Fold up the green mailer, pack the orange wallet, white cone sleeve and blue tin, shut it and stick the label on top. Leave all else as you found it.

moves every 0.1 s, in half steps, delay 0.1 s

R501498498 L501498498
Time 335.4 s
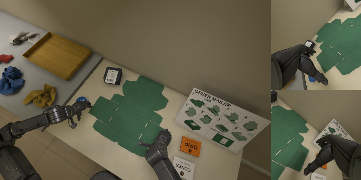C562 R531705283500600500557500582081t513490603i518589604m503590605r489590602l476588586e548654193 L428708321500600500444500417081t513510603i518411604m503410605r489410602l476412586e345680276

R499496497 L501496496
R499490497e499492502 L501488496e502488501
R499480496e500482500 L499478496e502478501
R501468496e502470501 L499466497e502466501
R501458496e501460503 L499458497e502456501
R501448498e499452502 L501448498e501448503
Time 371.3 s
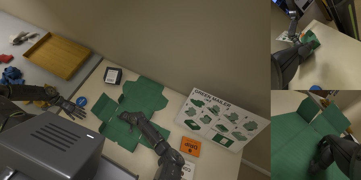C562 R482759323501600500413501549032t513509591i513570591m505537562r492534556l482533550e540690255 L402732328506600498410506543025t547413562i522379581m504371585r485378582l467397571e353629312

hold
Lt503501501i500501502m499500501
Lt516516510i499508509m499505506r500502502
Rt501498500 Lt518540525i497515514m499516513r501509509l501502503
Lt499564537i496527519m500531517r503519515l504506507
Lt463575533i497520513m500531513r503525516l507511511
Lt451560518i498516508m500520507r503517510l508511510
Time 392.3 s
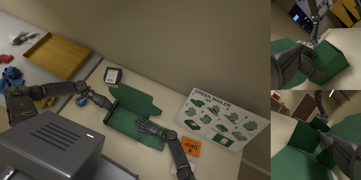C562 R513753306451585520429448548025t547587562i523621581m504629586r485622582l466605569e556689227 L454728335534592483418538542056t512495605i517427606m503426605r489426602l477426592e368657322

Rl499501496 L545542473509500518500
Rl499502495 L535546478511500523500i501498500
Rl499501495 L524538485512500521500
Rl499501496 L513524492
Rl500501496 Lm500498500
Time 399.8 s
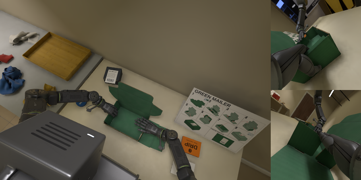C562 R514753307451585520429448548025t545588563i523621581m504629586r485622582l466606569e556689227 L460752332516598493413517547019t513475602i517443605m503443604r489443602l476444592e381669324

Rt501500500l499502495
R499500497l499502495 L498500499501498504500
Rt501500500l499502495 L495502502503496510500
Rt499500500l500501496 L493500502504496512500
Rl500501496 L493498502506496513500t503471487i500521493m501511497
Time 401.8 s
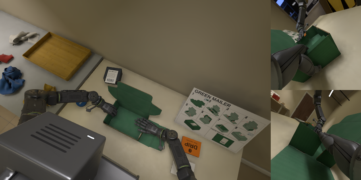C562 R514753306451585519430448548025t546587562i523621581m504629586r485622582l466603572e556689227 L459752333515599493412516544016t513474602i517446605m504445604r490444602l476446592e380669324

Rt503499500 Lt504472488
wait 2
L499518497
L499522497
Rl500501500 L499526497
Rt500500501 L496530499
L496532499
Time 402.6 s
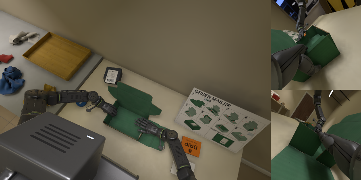C562 R513753306451585519430448548026t548587562i523621581m504629586r485622582l466603572e556689227 L459753333514599493412516545014t512473602i517446605m503446604r490445601l477446591e380669324

Rt498501501l500501499 L498536499498500499500
Rt497501500 L499538497
Rt497501500 L498540499
Rl501499501 L498540499497498501500
Rt501500500
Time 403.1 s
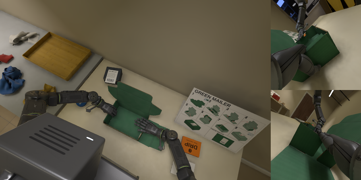C562 R513753306451585520429448548025t546587563i523621581m504629586r485622582l466605570e556689227 L459754333516599493412517545014t512473602i516447605m503446604r490445601l477446591e381670323

Rt501500500
Rl500499501 L501502504500500500500
Rt501500500
Rt502499500
Rt501500500
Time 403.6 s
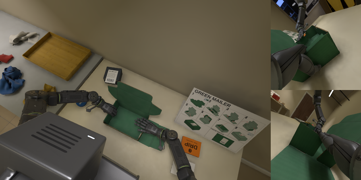C562 R514753306451585519430448548025t547587562i523621581m504629586r485622582l467603572e556689227 L459753333515599493412517545014t513473602i516447605m503446604r490445601l477446591e380670323

Rt499500500
hold
hold
hold
L498500499500500500500
Rt502500500
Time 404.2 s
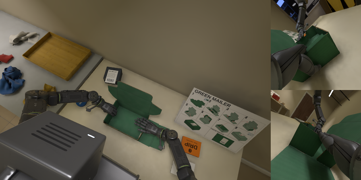C562 R514753306451585519430448548025t546587562i523621581m504629586r485622582l467603572e556689227 L459753333515599493412517545014t513473603i516447605m503446605r490445602l477446591e380670323

Rl499500500 L500500500
Rt500500501
Rt500500501 L499498497500500500500
hold
Rt501500500
Rt501500500
Lt503475489i500518493l500501500
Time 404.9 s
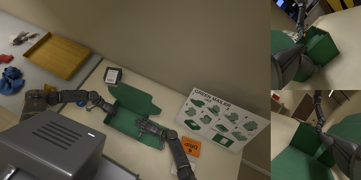C562 R513753307451585519429448548025t548587563i523621581m504629586r485622582l466603571e556689227 L459753333515599492413517546014t513473603i516447605m503446605r490446602l477447591e380670323

Rt501500500l501500500 Lt501488496i500508498m500504499r500501500
R499498497t501500500 L500500500t500499500i500501500m500501500
Lt500499500i501501500m500501500l500501500
Lr500501500
R500498500t499500500 L499500497501498503500t500497500m501501500r500499500l501500500
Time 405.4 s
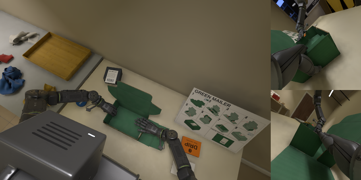C562 R513753306451585519429448548025t548587562i523621581m504629586r485622582l467603571e556689227 L459753333515599492412517545019t512477604i517445606m503445605r490445602l477446592e380670323

L501500496504498508500t501495500i501504499m501502499r500501500
L503496492505498510500t501489498i501507498m500503499l500501500
L503494491505498510500t502483495i500510497m500505498l500501500
L501496492i500509497r500502500
L499504496499500497500t501487496
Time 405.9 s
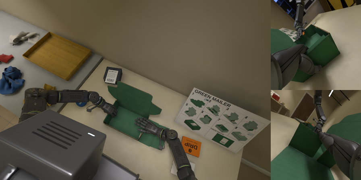C562 R513753307451585519429448548025t547587562i523621581m504629586r485622582l467603571e556689227 L459752332509599495411511544015t513474604i518447605m503446605r490446602l477447592e380668325

L499512497496500492500t501491497i500507498
L499516497495500490500t501492498m500503499
L498512499496500492500t500492498i499505499r500501500
Li499505499
Lm500502500r500502500
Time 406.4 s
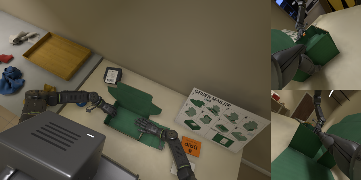C562 R513753306451585519429448548025t547587562i523621581m504629586r485622582l467603571e556689227 L459754332514599493412516544013t513473604i518447605m503447604r490447602l477447592e380670323

hold
Lt501493498
Lr500502499
Lt502483494i500510496m500504498r500503499l500501500
Lt503472487i500516494m500508497r501504498
Lt504468484i499517493m501508497r501504498l500502500
Rt499500500 Lr500504499
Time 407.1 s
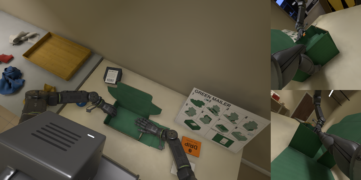C562 R513753307451585519430448548025t547587562i523621581m504629586r485622582l467603571e556689227 L459754332514599493412516544010t513472603i518450604m503449604r490449602l477447592e380670323

Lr500502500
Ll500502500
Lr500502499
Lr500503499
Ll500502500
Li501513495m500504499
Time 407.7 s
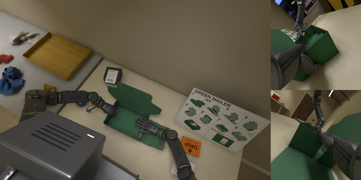C562 R513753307451585519430448548025t546587562i523621581m504629586r485622582l467603571e556689227 L459754332513599493412515545007t513471603i516452604m504451604r490451601l477450592e380670323

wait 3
L500500500500500500500l501500499
hold
Ll501501499
L501500498t503471485
hold
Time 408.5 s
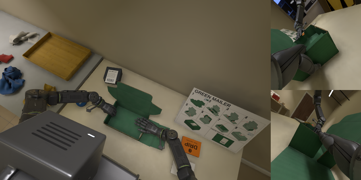C562 R513753307451585519430448548025t546587562i523621581m504629586r485622582l467603571e556689227 L459754332512599494412513545006t513470603i517452604m504451604r490451601l478451591e380669324

L501500498500500500500
Rt500500501 Ll501501500
Rt499500501
Rt498501500
Rt497501500 L501498498500500500500
Rt497501500
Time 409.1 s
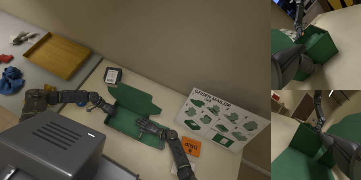C562 R513753307451585519430448548025t545587563i523621581m504629586r485622582l467603571e556689227 L459754333511599494412512545006t513470603i517452604m504451604r490451601l478451591e381669324

Rt497501500
hold
L499500497t503474486i500513494r501503499
Rt499500500 L501504496498498495500t502476488i500511495m499503498
L501506496496498492500t502478490i499510496m499502499
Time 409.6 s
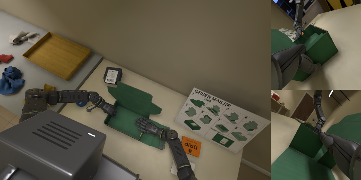C562 R513753307451585519430448548024t541589563i523621581m504629586r485622582l467603571e556689227 L459754333511599495412512545005t513469603i518452604m504451604r490451601l478451591e381669324

L501506496496498492500t501479490i499509496r500502499
Lm500501499
hold
Rl499500500 Lt502477489
L499510496t502474487i499510496m501502499
L499516496497500497500t503472486i499511495m501503499
L499520496t503472485i500512495
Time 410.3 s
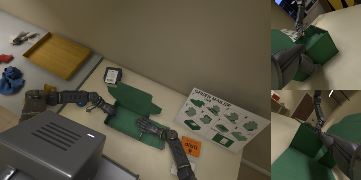C562 R513753307451585519429448548023t540589562i523621581m504629586r485622582l466603571e556689227 L459754332513599494412515544007t513471603i517452604m503451604r490451601l478451591e380670323

L499522497t504472486i500513494m500505498l499500500
L499526497t504472485
Rl501500500 L499530497496500494500
Rt501500500 L499534497t503472486l500501500
L497538497
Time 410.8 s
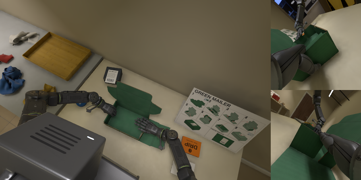C562 R514752306451585519430448548023t540589562i523621581m504629586r485622582l466603571e556689227 L459754332513599494412515544005t513470603i517453603m504453603r490452601l476451591e381670323

Rl500499501 L497538497l501501500
hold
R501502504 L501502504500500500500
hold
R499500504t502499500 L501504504
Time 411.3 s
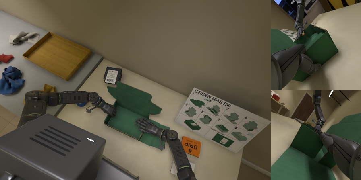C562 R514752306451585519430448548023t540589562i523621581m504629586r485622582l467603572e556689227 L459754332513599495411513544004t513470603i517454603m504453603r490452601l476452591e381670323

R497498501500500500500 Lt503473486
hold
L501504498
L501502498
Rt500500501 L499500497
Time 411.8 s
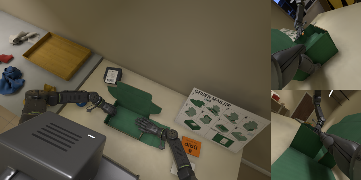C562 R514752307451585519430448548024t541589562i523621581m504629586r485622582l467603572e557689227 L459754333512599495411513544004t513470603i517453603m504452603r490452601l477451592e381670324

Rl500501500 L499498497
Lt503474487
Lt502479491i500509496m500503498
R499502497 Lt501492497i500504498m500501499r500501500
R497504497t502500500l501499501 Lt500501500i500499500m500499500r500499500l500499500
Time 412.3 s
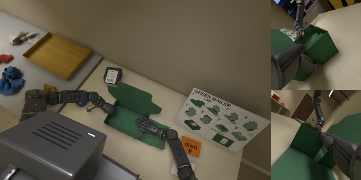C562 R514752307451585519430448548024t541589563i523621581m504629586r485622582l466604571e557689227 L459754333512599495411513544004t513470603i517453604m504452604r490452601l477451592e380670323

Rt505499500 Lm500499500r500499500
Rl500500499 L501498498t500500499i500499500m500499500r500498500l500498500
Rt501500500 L501494496500500500500
Rt501500500 L501488492501500503500
L501484490501500504500t500497499
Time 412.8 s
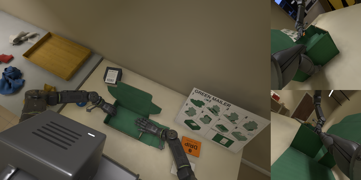C562 R513753307451585519429448548025t545588563i523621581m504629586r485622582l467603572e556689227 L459754333513599495411514544013t513475603i518449604m503449604r490449601l477449592e380670323

L501484490500500506500t500496499
Rt501500500 L503492492499502502500t500499501i500499501m500499501r499501501l500499500
L499504496497502497500t500494500i500501500m500500501r499503501l500501500
Rt501500500 L499512497494500492500t501489498i500504499m500502500
Rt498501500 L498516499495500490500t501491498r500502499
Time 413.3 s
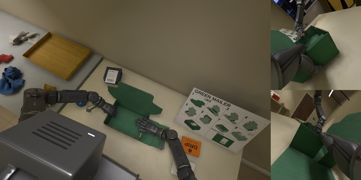C562 R513753307451585519430448548025t547587563i523621581m504629586r485622582l467603571e556689227 L459751332511599495411512545015t513476604i518448605m503448605r489449602l477449592e380668324

Lt500494498r501503499l500503500
Rt499500500 L499504497499500496500t500496499i500502500
Lt500498500i500501500r500501500
Rt501500500 Li500499500l501501500
Rt502499500 Lt500498500m500499500
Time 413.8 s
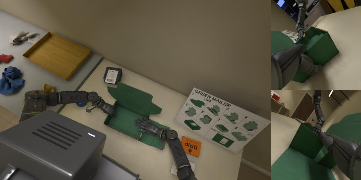C562 R513753307451585519430448548025t545588563i523621581m504629586r485622582l467603571e556689227 L459753332516598492412517545011t513474604i518450605m503450605r490451602l476451592e380670322

L498502499t500496499i500501500m501500500r500501499
Lt501486496i500506498m500503499r501503499l500502499
Lt503474489i499513495m500507497r501504498
Rt502500500 Lt504467483i499516493m500509496r501505498l501503499
Li499513494m500506497
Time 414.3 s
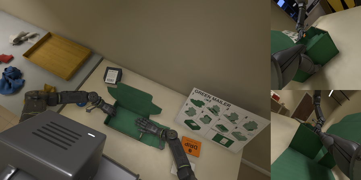C562 R513753307451585519430448548025t546587562i523621581m504629586r485622582l467603571e556689227 L459754332515598492412517545007t513472604i518453604m504452604r490452602l476452592e380670322

Rt500501500 Lt504468483i499513495m500506498
Lt504469483i499513494
hold
R501500498t501499500 Lm501506497
Rt500500501
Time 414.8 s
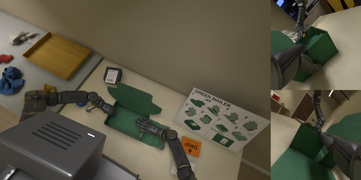C562 R513753307451585519430448548025t547588562i523621581m504629586r485622582l467603571e556689227 L459754332515599492412517545004t513470603i516454604m503454604r490453601l477453591e380670323

hold
hold
L501504498t504471485i501512495r500502499
L501508498t503474488i501510496m500505498r500501500
L501512498t502476489i500509496m500504498
L501514498t502478490i499508497l500501500
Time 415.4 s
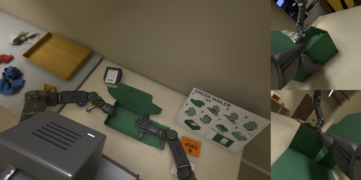C562 R513753306451585519430448548025t547587563i523621581m504629586r485622582l467603571e556689227 L459754332515599492412517545004t513470603i518454604m504454604r490453601l477453591e380670323

L501518498t502479491i499507497m500503498
L501520498t502480492i499508497
L501522498m500503499
Lt502481492i499507497
Rt501500500
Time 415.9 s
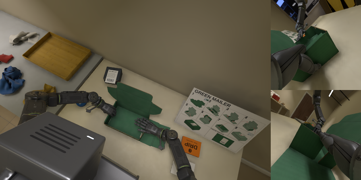C562 R514753306451585519430448548025t546587563i523621581m504629586r485622582l467603571e556689227 L459754332515599493412517545004t513471604i518454604m504454604r490453602l477453592e380671322

hold
hold
Rt502499500
Lt501485495i500504498m500501499
Rt501500500 Lt501488496i500503499
Lt500490497i500502499m500499500r499500500
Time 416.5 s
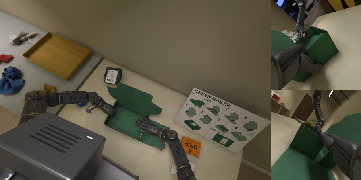C562 R514753306451585519430448548025t547587562i523621581m504629586r485622582l467603571e556689227 L459754332515599493412517545005t513471604i517454604m504454604r490454601l477453592e380671322

L499522497t500492498i500501500
Lt500493498
R499500502t498501500 L499524497i500500501
Rt497501500 Lt500494499m500500501r501500500
hold
Rt499500500 Lt500494499
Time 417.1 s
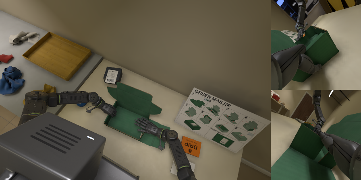C562 R513753306451585519430448548025t547588562i523621581m504629586r485622582l467603571e556689227 L459754332515599493412517544007t513473604i517453605m503453604r489453602l477453592e380671322

Rt502499500 L496522499i500500499
Lr500499500
Rt502499500
hold
Rt502499501 Lm500499500
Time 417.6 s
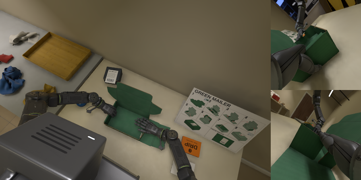C562 R514753306450585519430448548025t545588562i523621581m504629586r485622582l467603571e556689227 L460754332515599494412516544009t513474604i517453604m503453605r490453602l477453592e381671322

R497504501t503499501 L496518499t500489497i500502500m500501500
R496508499496502501500 L496512499t501483494i500506498m500502498r500501500
R499510497495502502500 L496504499t501482494m500503499
R501510496495500502500t501499500 L496498499m500502499
R506510496l499501500 L496496499r500501500
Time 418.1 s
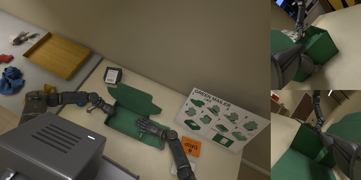C562 R513753306450585518430448549025t548587562i523621581m504629586r485622582l467603571e556689227 L460754332515599494412516544007t513473604i518454604m503454604r490453602l477453592e380671323

R507512492497500501500t500500501
R510512491l500499502 Lt501482494i499506498m500503499
R510514489l500497503 Li499507498m500504499r500501500
Rt499500501l500497503
Lt502481493
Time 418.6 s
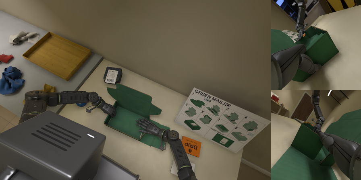C562 R515753305449585517430448550025t548587562i523621581m504629586r485622582l467604570e557689227 L459754332515599493412516545005t513472604i517454604m503454604r490454602l476453592e380671322

Lr500502499
R499512496t499500501l500498502
hold
Rt500499501l500499501 Lr500501500
Rt501499501
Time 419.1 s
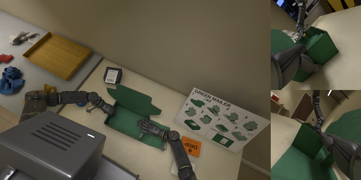C562 R516754305450585517430449550025t547587562i523621581m504629586r485622582l467603571e557689227 L459754332515599492412517545005t513472605i517455605m503454605r490454602l476453592e380671322

Rt500499501l499500501 L498502499t502482493
L498504499t502483494i500506497
Rl500498503 L498508499t502484494
Rl500499502 L498510499t502484495i500505498
Rt502499501 L498514499
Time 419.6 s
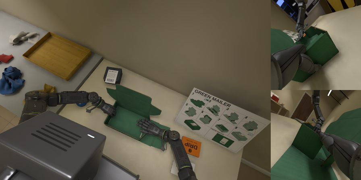C562 R516754305449585517430448550025t545588563i523621581m504629586r485622582l466604571e557689227 L459754332515599493412517545005t513472605i517455604m503455605r490454602l477453592e380671322

Rl500498502 L498516499t502485495m500502499
L496520499
L496522501t501485495i500504499
Rt501499500 L496524501
Rt502499500
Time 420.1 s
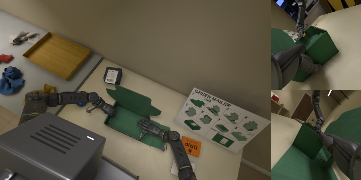C562 R516754304449585517430448550025t545588563i523621581m504629586r485622582l467601575e557689227 L459754332515599493412516544005t513473605i517455604m503455604r490454602l477453592e381671322

hold
Rl499502497
Rl499502496
R494508500501500498500l499503496
Rt503498501l499503495
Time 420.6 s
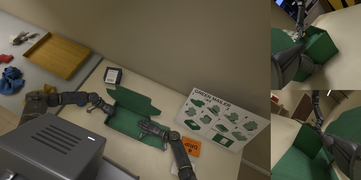C562 R517754304449584516431448551024t545588562i523621581m504629586r485622582l467600575e556689227 L459755332514599494412516544005t513473605i518455605m503455604r490455602l477453592e381671322

Rl500503495
Rl500503495
Rt504498501l500503495
Rt505498501l499503494
Rl499503493 Lt502478491i499507496m501503498r500502499
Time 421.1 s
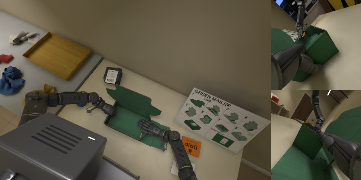C562 R517754304449584516431449551025t545588562i523621581m504629586r485622582l467603573e557689227 L459755332514599494412516544005t513473605i518455605m503455604r490455602l477453592e381671322

Rt503498501l499503493 Lt503471486i499511494m501505497r500503499
Rl499503493 Lt503471486l501501500
Rl500501497 L496524501t503471486i500511495
L494526500
Rl500499502 Lr501503499
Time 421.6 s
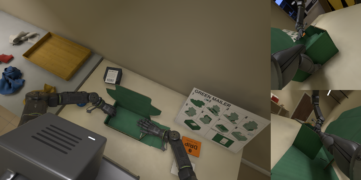C562 R517754304449584515431449551025t546587563i523621581m504629586r485622582l465607564e557689228 L459755332514599494412515545004t513472604i518455604m504455604r489455602l477454592e381671322

Rt504498501l500499502 L494528500
Rl500499503
Rt502499501l501499503
Rl501499503
hold
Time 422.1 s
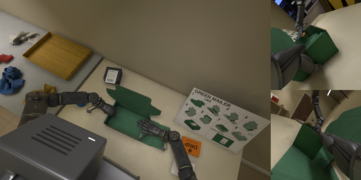C562 R517754304449584515431449551026t548587563i523621581m504629586r485622582l466606567e557689228 L459755332514599495412515544004t514472604i519456604m504455604r490455602l477454592e381671322

Rl500499502
Rl500498502
Rt502499500l500499501 L499502504500500500500
Rl500499501
Rt502499500l500499501
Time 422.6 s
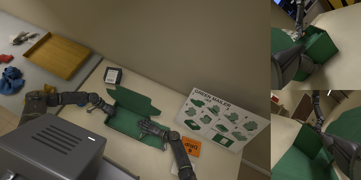C562 R516754304449585516431449551025t547587563i523621581m504629586r485622582l467603571e557689227 L459755332512599496411513545004t514471604i519455604m504455604r490455602l477454592e380671323

Rt501499500
hold
Rt501499500l500500501
L498498499500500500500
Rt501500501
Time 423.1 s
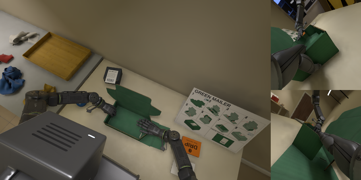C562 R516754304449585516431449551025t546587562i523621581m504629586r485622582l467603572e557689227 L459754332513599495412513545004t514471604i519455604m504455604r490455602l477453592e380671323

Rl499500500
Rt499500500l499501499 L501500498
Rt500499500l499500500 Lt502475489i498511495
R495496502t501499500 Lt501488496i499505498m500503499r500502499l500501500
R490482505t501500500l501498502 Lt500501500i500499500m500499500r500499500l500499500
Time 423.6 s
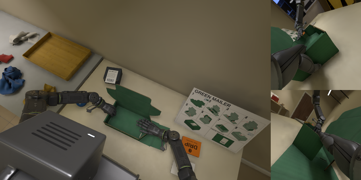C562 R516754305449585516430449551025t545587562i523621581m504629586r485622582l466603572e557689227 L459754333512599496412513545004t514471604i519455604m504454604r490454602l477453592e380670323

R497462501499500497500t502500500 L498500495494498494500
R518446491498500493500l500501498 L494500494492496493500t500501500i500498500m500498500r500498500l500498500
R549446470495500483500l500502498 L493488491t500501500i500498500m500497500r500497500l500497500
R579458451492500474500 L494472492499494497500t500502499i501496500m500496500r500496500l500496500
R600470440490500469500e568428452 L498442495501496503500i500495500m500494500r500493500l500492500
